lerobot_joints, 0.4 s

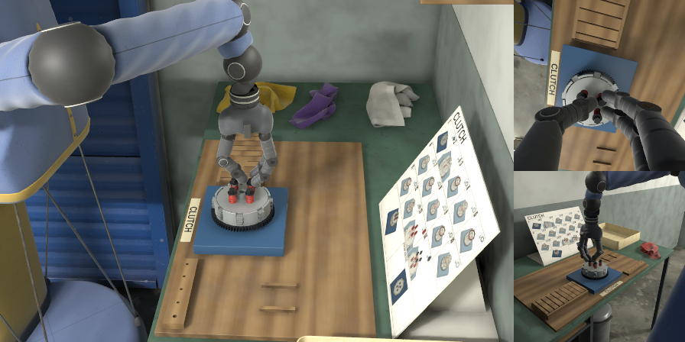R joints 116 29 -107 116 -76 18 156, 666 -79 930, 1 0 -100, 94 34 1, 5, tips 0 -14 176, 15 13 177, -15 13 178. Torso joints 553. Base. Camera 1049 -1318 1805, -23 80 -56, 96 26 -3
{"j1.pos": 116.1, "j2.pos": 29.5, "j3.pos": -107.5, "j4.pos": 116.4, "j5.pos": -76.3, "j6.pos": 17.6, "j7.pos": 155.7, "grip.pos": 3, "thumb_x.pos": 0.0, "thumb_y.pos": -14.3, "thumb_z.pos": 176.0, "index_x.pos": 15.2, "index_y.pos": 12.7, "index_z.pos": 177.5, "middle_x.pos": -15.2, "middle_y.pos": 13.3, "middle_z.pos": 177.5, "t1.pos": 553.3, "forward.pos": 0.0, "left.pos": 0.0, "turn_left.pos": 0.0}

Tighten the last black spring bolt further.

{"j1.pos": 119.0, "j2.pos": 29.3, "j3.pos": -109.8, "j4.pos": 116.3, "j5.pos": -74.5, "j6.pos": 19.6, "j7.pos": 111.9, "grip.pos": 9, "thumb_x.pos": 0.0, "thumb_y.pos": -18.3, "thumb_z.pos": 176.4, "index_x.pos": 15.2, "index_y.pos": 17.3, "index_z.pos": 177.7, "middle_x.pos": -15.2, "middle_y.pos": 16.7, "middle_z.pos": 177.7, "t1.pos": 552.9, "forward.pos": 0.1, "left.pos": 0.0, "turn_left.pos": 0.0}
